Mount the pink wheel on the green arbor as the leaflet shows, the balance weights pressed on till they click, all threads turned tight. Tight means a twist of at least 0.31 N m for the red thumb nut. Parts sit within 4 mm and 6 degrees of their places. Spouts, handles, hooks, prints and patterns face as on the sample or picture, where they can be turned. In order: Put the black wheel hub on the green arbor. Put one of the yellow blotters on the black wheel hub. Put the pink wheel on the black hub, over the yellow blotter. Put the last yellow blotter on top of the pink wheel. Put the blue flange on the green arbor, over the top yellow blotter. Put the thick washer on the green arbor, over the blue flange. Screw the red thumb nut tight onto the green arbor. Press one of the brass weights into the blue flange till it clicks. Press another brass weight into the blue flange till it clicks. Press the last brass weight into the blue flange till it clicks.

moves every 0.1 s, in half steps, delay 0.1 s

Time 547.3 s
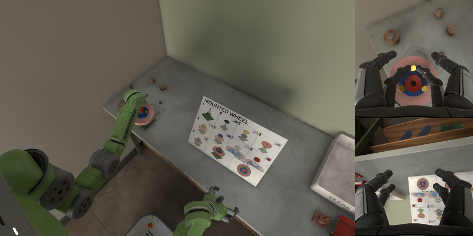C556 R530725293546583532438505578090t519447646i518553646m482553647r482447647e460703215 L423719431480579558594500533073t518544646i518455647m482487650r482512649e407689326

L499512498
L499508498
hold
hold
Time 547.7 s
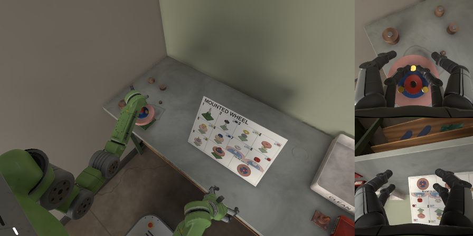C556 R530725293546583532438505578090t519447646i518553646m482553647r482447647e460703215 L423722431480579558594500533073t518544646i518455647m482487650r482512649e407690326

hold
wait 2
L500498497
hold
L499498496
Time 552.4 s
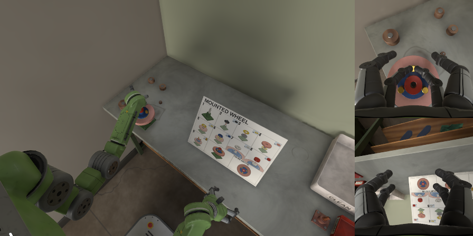C556 R529725292546583532438504578090t519447646i518553646m482553647r482447647e460703215 L423721432480578559594499533073t518544646i518455647m482491647r482509647e407690326

L499512498
hold
L499512498m500501499r500499499
Lm500502498r500498498
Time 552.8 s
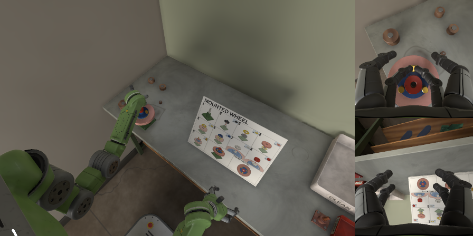C556 R530725293546583532438505578090t519447646i518553646m482553647r482447647e460703215 L423721432480578559594500533073t518544646i518455647m482491647r482509647e407690326

Lm500491499r500508499
Lm500491499r500510499
Lm500489500r500511500
Lm500485502r500515502
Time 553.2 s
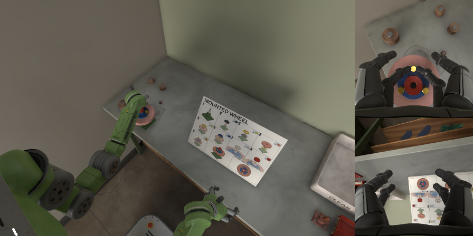C556 R530725293546583532438505578090t519447646i518553646m482553647r482447647e460703215 L423722432480579558594500533073t518544646i518455647m482485645r482515645e407690326

Lm500494502r500506502
Lm500501501r500499501
Lm500506500r500495500
Lr500495499
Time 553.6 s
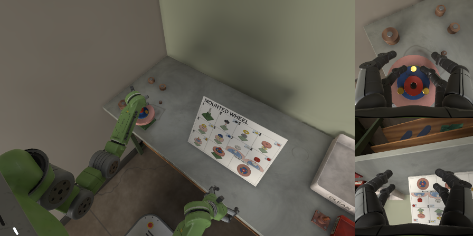C556 R530725293546583532438505578090t519447646i518553646m482553647r482447647e460703215 L423722432480579558594500533073t518544646i518455647m482478647r482522647e407690326

hold
hold
Lm500510500r500489500
Lm500510500
hold
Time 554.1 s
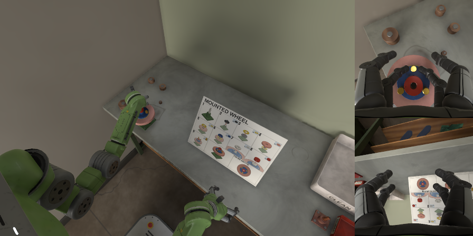C556 R530725293546583532438505578090t519447646i518553646m482553647r482447647e460703215 L423723432480579558594500533073t518544646i518455647m482484647r482516647e407690326

Lm500510498r500490499
Lm500514496r500486496
Lr500484495
Lr500483494
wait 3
L497500500
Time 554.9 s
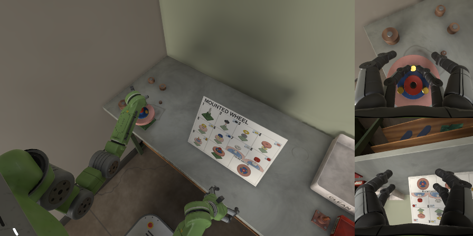C556 R530725293546583532438505578090t519447646i518553646m482553647r482447647e460703215 L423722431480579558594500533073t518544646i518455647m482487649r482512649e407690326

L497496500
L497492500
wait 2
L499494498
hold
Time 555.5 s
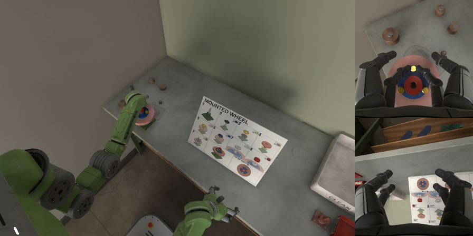C556 R530725293546583532438505578090t519447646i518553646m482553647r482447647e460703215 L423722431480579558594500533073t518544646i518455647m482487649r482513649e407690326

hold
Lm500494500r500505500
Lm500490500r500511500
Lm500488500r500510499
Lm500493500r500509499
Lm500499499r500502499
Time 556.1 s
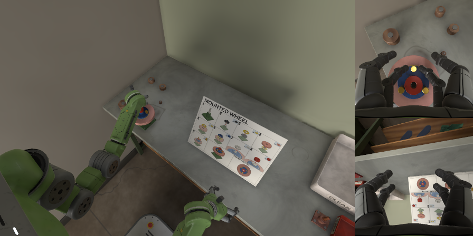C556 R530725293546583532438505578090t519447646i518553646m482553647r482447647e459703215 L423721432480579558594500533073t518544646i518455647m482479649r482520649e407690326

Lm500503498r500499499
Lr500498499
hold
Lm500500499r500499499
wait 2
L499478498
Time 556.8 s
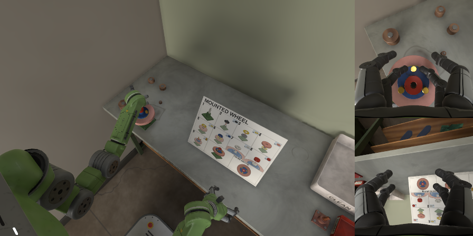C556 R530725293546583532438505578090t519447646i518553646m482553647r482447647e460703215 L423721432480579558594500533073t518544646i518455647m482479647r482521647e407690326

L500458497
L499438493
L497428487
L493424474
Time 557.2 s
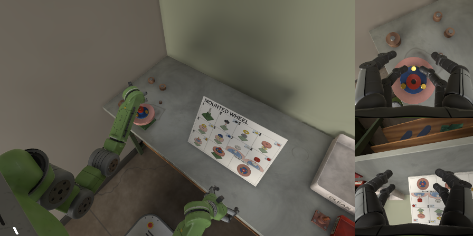C556 R530725293546583532438505578090t519447646i518553646m482553647r482447647e460703215 L423712431480579558594500533073t518544646i518455647m482479647r482521647e407687327

L490430461
L490444458
L491458463
L495470473
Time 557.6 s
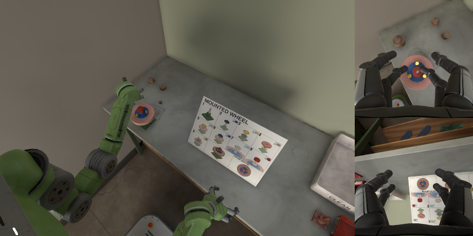C556 R530725293546583532438505578090t519447646i518553646m482553647r482447647e460703215 L421698424480578559595500533073t518544646i518455647m482479647r482521647e407683324

L496480483
L498492491
hold
hold
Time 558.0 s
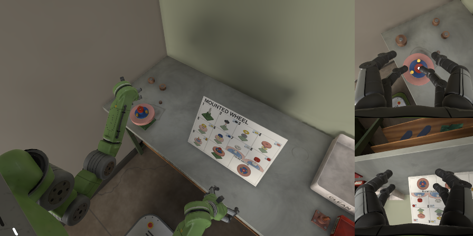C556 R530725293546583532438505578090t519447646i518553646m482553647r482447647e460703215 L421695421480579558594500533073t518544646i518455647m482479647r482521647e406682322

L497498497
hold
hold
hold
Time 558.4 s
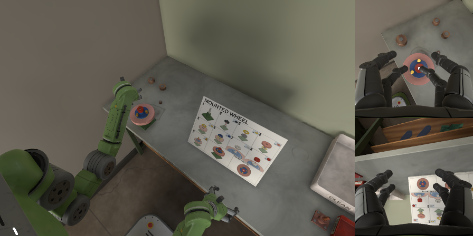C556 R530725293546583532438505578090t519447646i518553646m482553647r482447647e460703215 L421695421480579558594500533073t518544646i518455647m482479647r482521647e406682322

hold
hold
hold
hold
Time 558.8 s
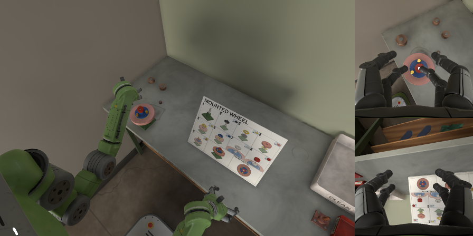C556 R530725293546583532438505578090t519447646i518553646m482553647r482447647e460703215 L421695421480579558594500533073t518544646i518455647m482479647r482521647e406682322

hold
hold
hold
hold
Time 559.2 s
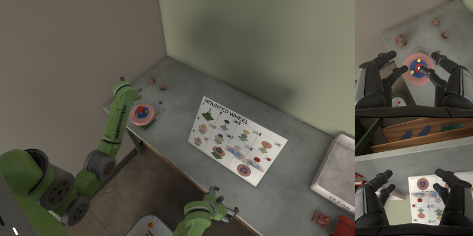C556 R530725293546583532438505578090t519447646i518553646m482553647r482447647e460703215 L421695421480579558594500533073t518544646i518455647m482479647r482521647e406682322

done
